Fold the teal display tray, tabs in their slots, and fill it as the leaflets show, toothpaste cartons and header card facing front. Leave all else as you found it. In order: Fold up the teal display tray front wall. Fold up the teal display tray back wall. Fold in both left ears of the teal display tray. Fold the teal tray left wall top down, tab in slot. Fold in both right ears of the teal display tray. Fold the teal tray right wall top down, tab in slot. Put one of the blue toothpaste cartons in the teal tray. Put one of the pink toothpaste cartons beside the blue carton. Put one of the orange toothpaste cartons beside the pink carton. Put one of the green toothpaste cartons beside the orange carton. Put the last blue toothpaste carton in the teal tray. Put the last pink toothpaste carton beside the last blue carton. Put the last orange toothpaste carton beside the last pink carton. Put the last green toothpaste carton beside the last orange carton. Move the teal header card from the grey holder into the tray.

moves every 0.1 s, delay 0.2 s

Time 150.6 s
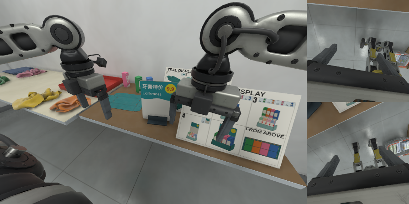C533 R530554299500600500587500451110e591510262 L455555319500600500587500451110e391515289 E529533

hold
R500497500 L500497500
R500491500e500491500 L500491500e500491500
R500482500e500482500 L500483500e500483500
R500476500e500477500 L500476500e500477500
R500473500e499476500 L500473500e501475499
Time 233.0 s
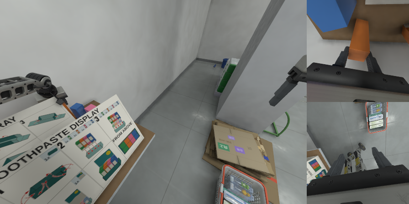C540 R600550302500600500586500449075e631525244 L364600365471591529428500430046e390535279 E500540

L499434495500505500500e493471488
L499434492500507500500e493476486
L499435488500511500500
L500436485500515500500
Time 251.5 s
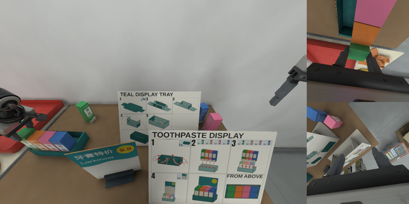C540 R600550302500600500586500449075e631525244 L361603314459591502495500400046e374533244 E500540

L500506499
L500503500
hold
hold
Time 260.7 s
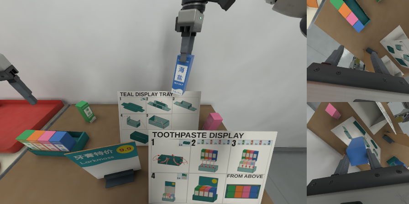C540 R532531346501599488448490415046e571496295 L406550303500600501586500551075e374525245 E500540

B460500498
B450500497
B443500497
R500499499 B437500497
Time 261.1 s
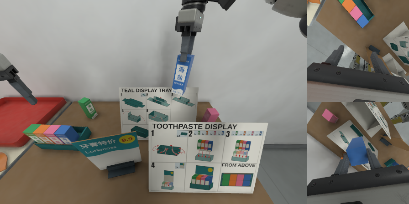C541 R532531346501599488448490415046e571496292 L406550303500600500586500551075e374524242 E500540

B434501496
B434501496
B436500496
B440500497
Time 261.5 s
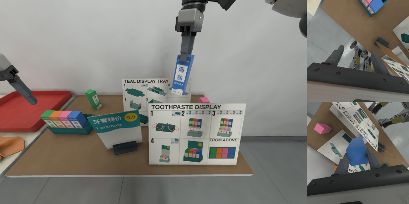C540 R532531346501599488448490415046e571496295 L406550303500600500586500551075e374525245 E500540

B446500497
B454500498
B464500498
B475500499
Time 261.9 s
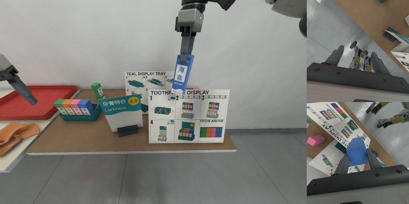C540 R532531346501599488448490415046e571496294 L406550303500600501586500551075e374525243 E500540

B488500499
B497500502
B501500509
B501500519
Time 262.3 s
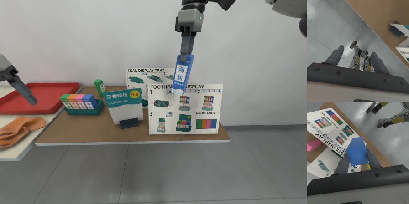C540 R532531346501599488448490415046e571496296 L406550303500600501586500551075e374525245 E500540

B500500528
R498499499 L499500498 B499500537
B499500545
B500500553
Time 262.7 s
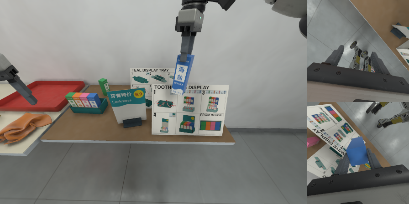C540 R532531346501599488448490415046e570496297 L406550303500600501586500551075e374525243 E500540

B500500559
L499500500 B500500566
R499499500 L499500499 B500500571
B501500576
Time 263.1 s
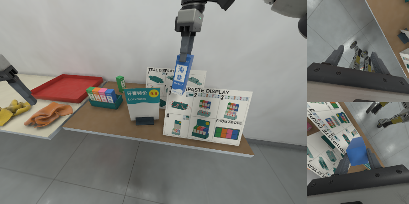C540 R532531346501599488448490415046e569496297 L406550302500600501586500551075e373525241 E500540

B501500579
R500500500 B501500581
B500500583
B500500583
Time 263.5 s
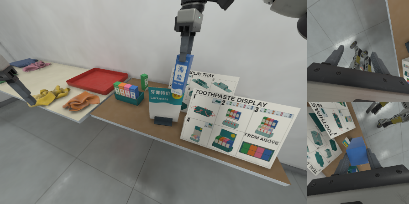C540 R531531346501599488448490415046e568496298 L406550302500600501586500551075e373525240 E500540

B500500582
B501500580
B501500577
B500500573
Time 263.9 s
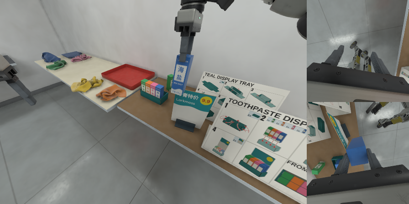C540 R531531346501599488448490415046e568496298 L406550302500600501586500551075e373525241 E500540

B500500568
B500500562
B500500555
R501500500 B500500547
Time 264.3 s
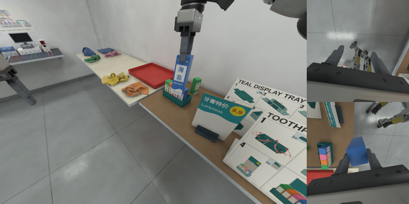C540 R531531346501599488448490415046e571496296 L406550302500600501586500551075e374525244 E500540

B501500540
L501500500 B501500531
R501499500 L501500501 B500500522
B500500512
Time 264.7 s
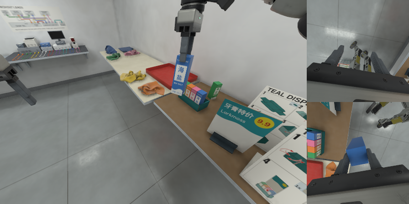C540 R531531346501599488448490415046e571496296 L406550302500600501586500551075e374525244 E500540

R502499499 L501500500 B502500503
L501500501 B509500491
B520500478
L501500503499501500500 B533499464
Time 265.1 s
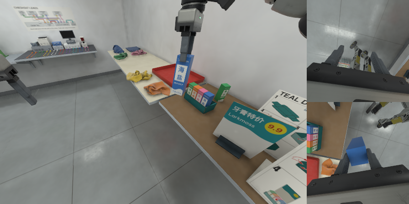C540 R532531346501599488448490415046e572496296 L406550303500600501586500551075e374525247 E500540

R501502503 B544498453
R502501502 B553497444
B559497437
B564496431
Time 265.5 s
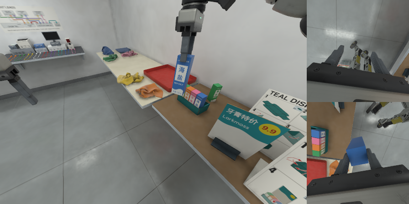C540 R532531346501599488448490415046e572496296 L406550303500600500587500550075e374524246 E500540

L501500501 B566496429
L501500501 B565496430
R501500500 B562496433
B557496438
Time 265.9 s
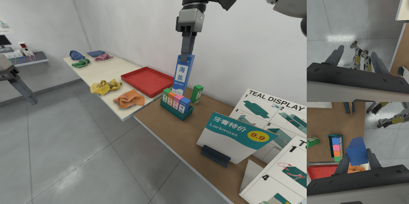C540 R532531346501599488448490415046e572496295 L406550303500600500587500550075e374524245 E500540

B549497446
B540498456
B530499468
R498498498 L499499497 B518500481
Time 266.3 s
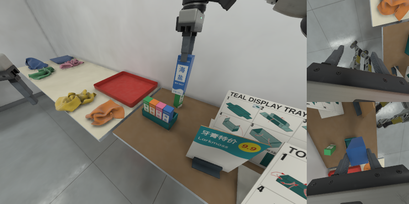C541 R532531346501599488448490415046e572496295 L406550303500600500587500550075e374524245 E500540

hold
hold
L499500497
hold
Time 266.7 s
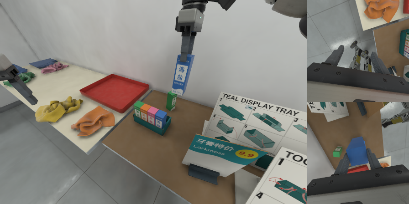C541 R532531346501599488448490415046e571496295 L406550303500600499587500550075e374524245 E500540

hold
hold
hold
hold
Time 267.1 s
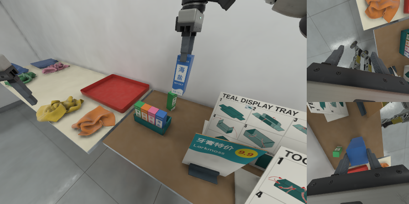C540 R532531346501599488448490415046e571496295 L406550302500600500587500550075e374525245 E500540

hold
R497509505
R492521510
R488534516
R485542521
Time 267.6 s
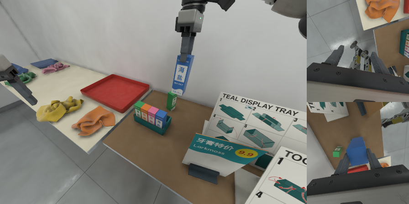C540 R531532347500599488448490415046e571497296 L406550303500600500587500550075e374525245 E500540

R483547522
R483546522
R486537518
R491526513
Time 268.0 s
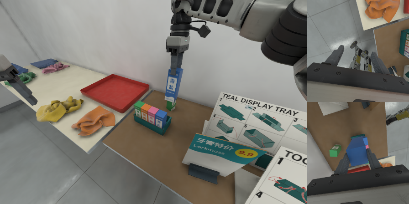C540 R526549354501599488448490415046e564506301 L406550303500600500587500550075e374525245 E500540

R495513507
R499504502
hold
hold
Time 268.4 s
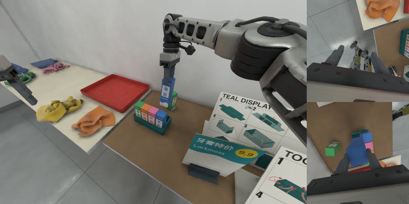C540 R521561360501599488448490415046e555514304 L406550303500600500587500550075e374525245 E500540

hold
hold
R500512500
R500526500
R500534499
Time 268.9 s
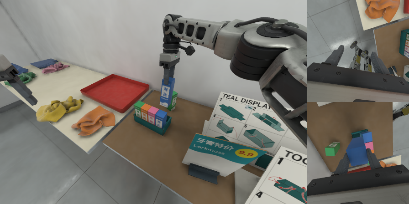C540 R521561360501599488448490415046e555514304 L406550303500600500587500550075e374525245 E500540

R499534499
R499535498
R499535498
R499533498
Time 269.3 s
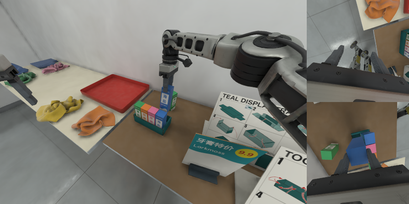C540 R521574360501599488448490415046e558519305 L406550303500600500587500550075e374525245 E500540

R499530499
R500528499
R501527499
R503527498
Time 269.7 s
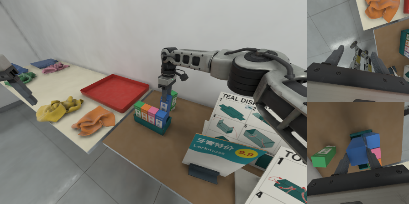C540 R521590359501599488448490415046e559528306 L406550303500600500587500550075e374525245 E500540

R503526498
R502518499
R500510499
R499506500
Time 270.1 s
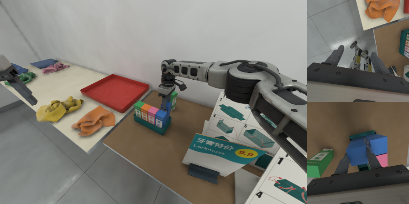C540 R521600359501599488448490415046e560532306 L406550303500600500587500550075e374525245 E500540

R500506500
R500504500
hold
hold
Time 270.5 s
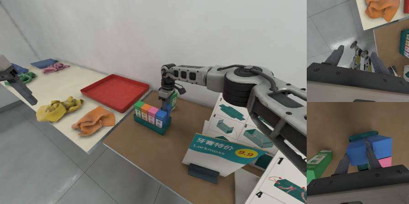C540 R522604359501599488448490415046e560534306 L406550303500600500587500550075e374525245 E500540

R500501500500500500510
R500501500500500500508
hold
hold
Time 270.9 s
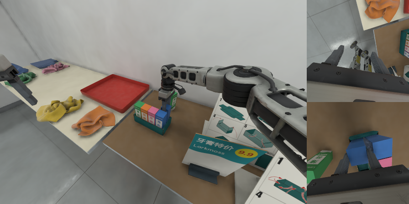C540 R522604359501599488448491415054e560535306 L406550303500600500587500550075e374525245 E500540

hold
hold
R503487499500502500500
R507473497500505500500e514480499
R515463493500511499500e523472498
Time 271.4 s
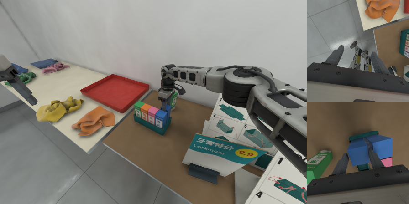C540 R522603358501599488447490416054e561533306 L406550303500600500587500550075e374525245 E500540

R523461489500518498500e532469494
R532463485501526497500
R540468481501531496500
R547473479501536496500
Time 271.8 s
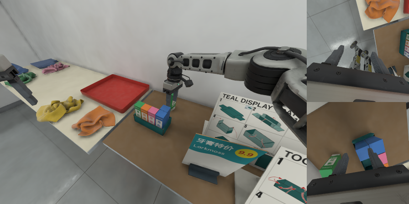C540 R531587354501599489427493432054e574521304 L406550303500600500587500550075e374525245 E500540

R552477477501540496503
R554482475500542496500
R554485475500542496500
R554488475501542496500
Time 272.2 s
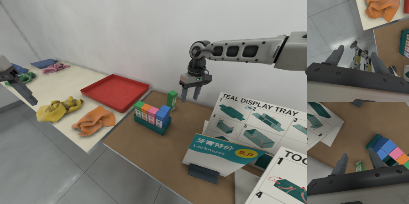C540 R549578346501600491403498474057e590514296 L406550303500600500587500550075e374525245 E500540

R554491476501542496504
R554493476501542496500e535497462
R554494476500542497500e532500461
R553495475500542497500e531511461
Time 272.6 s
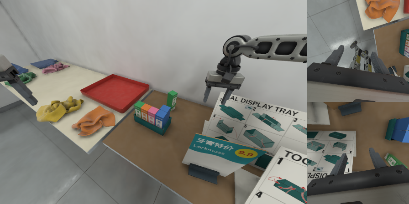C540 R572573335500600492406503535061e609510281 L406550303500600500587500550075e374525245 E500540

R554496475501542497504e529518461
R554497476501542496500
R554497476501542497500
R554499475500542497500
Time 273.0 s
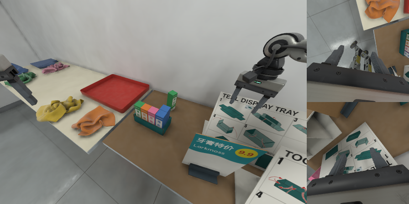C540 R595571325500600494445505583065e623514264 L406550303500600500587500550075e374525245 E500540

R554500475500542497505
R554500476501541497500
R554500476501541497500
R554501476501542498500
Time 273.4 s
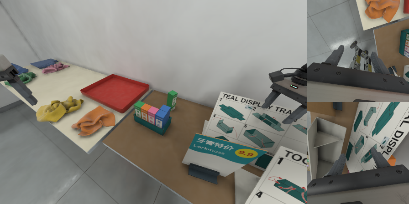C540 R620571313500600496511504599070e631525245 L406550303500600500587500550075e374525245 E500540

R554503476501542498504
R554504476500542498500
R554504475500542498500
R554506475501542498500
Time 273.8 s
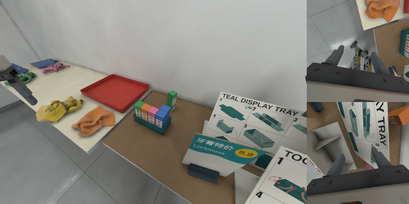C540 R640571304500600497561502579074e633532236 L406550303500600500587500550075e374525245 E500540

R554508475501542498500e499509493
R554510476501542499500e500505497
R554513477501541499500e500500502
R554519476500541499500e499496505
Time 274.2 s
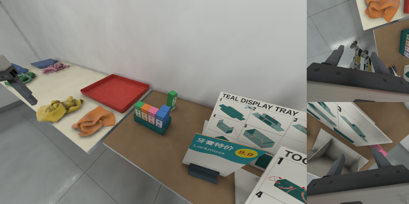C540 R663574293499600498596501528074e633536231 L406550303500600500587500550075e374525245 E500540

R551524477500540499500e500491510
R541527482501532498500
R530528488501522498500
R518526494500512498500
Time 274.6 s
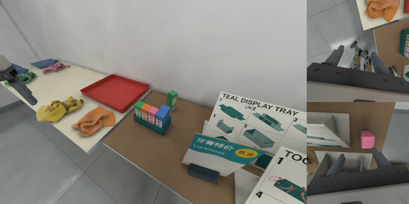C540 R684583283498600499595501470074e633535233 L406550303500600500587500550075e374525245 E500540

R510521498500506499500
R505512499
hold
hold
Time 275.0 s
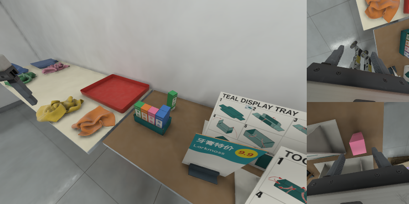C540 R691594280499600500589500454074e632532239 L406550303500600500587500550075e374525245 E500540

hold
R500510501
R500519502500499500500
R501524501
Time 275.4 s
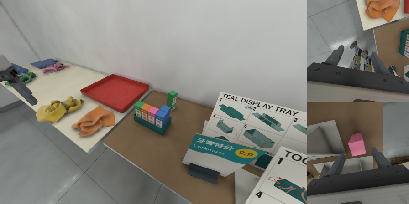C540 R691595280500600500589500455074e632532239 L406550303500600500587500550075e374525245 E500540

R501522501500499500500
R500517501
R500510501
R500505500
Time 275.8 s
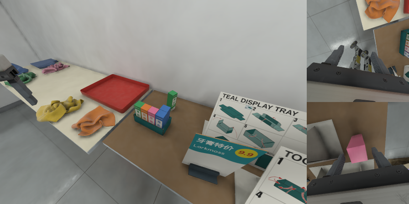C540 R691604281500600500590500456074e632533244 L406550303500600500587500550075e374525245 E500540

hold
hold
R500500500500499500467
R500500500
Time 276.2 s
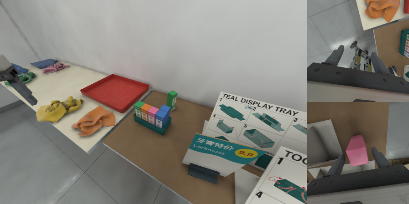C540 R691606281500600500590500456074e632533244 L406550303500600500587500550075e374525245 E500540

hold
hold
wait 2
R500486500
R500471500
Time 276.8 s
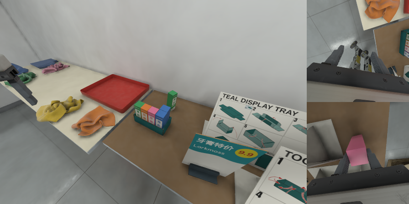C540 R691606281500600500590500457046e632533244 L406550303500600500587500550075e374525245 E500540

R499453500
R497442500500499500500
R492440500500495500500
R485444500500490500500
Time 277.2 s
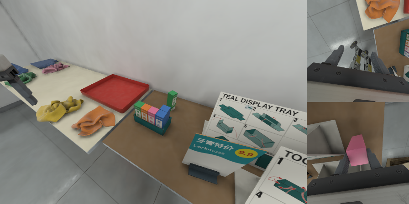C540 R691591281500600500590500457046e632532240 L406550303500600500587500550075e374525245 E500540

R473450499500482500500
R464456499499476499500e500510481 Le501500500
R468470499499478499500
R475483500499482500500
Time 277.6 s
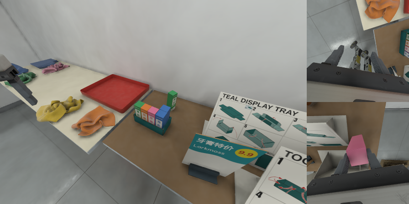C540 R681566281501600500598499479046e633535232 L406550303500600500587500550075e374525245 E500540

R479491502500485501500
R480492503500486500500e500497490 Le501500500
R480491502500486500500e500491488 Le501500500
R475490502500482500500e500491487
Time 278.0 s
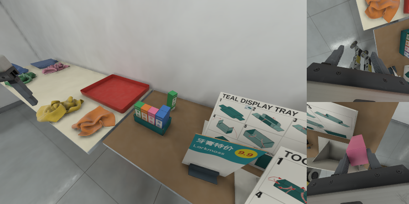C540 R672561281501600500600499500046e632537229 L406550303500600500587500550075e374525245 E500540

R462488505500472500500e499492486 Le500499498
R451488508500463500500e498492486 Le500499498
R446491510500459499500
R446493513500458500500
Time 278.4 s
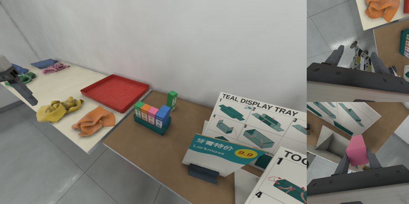C540 R659557282502600501594498533046e632533223 L406550302500600500587500550075e374524245 E500540

R448494515500458500500
R450495517501458500500
R451496520501458500500
R452496523501458500500
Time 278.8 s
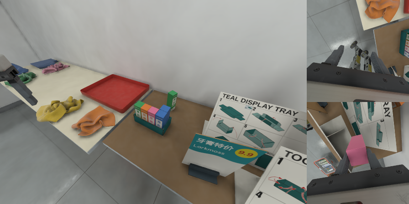C540 R634554289503600503551496586046e632532223 L406550303500600500587500550075e374524245 E500540

R454496525501458501500
R455496527501458501500
R457495529501458500500
R458495531501458500500
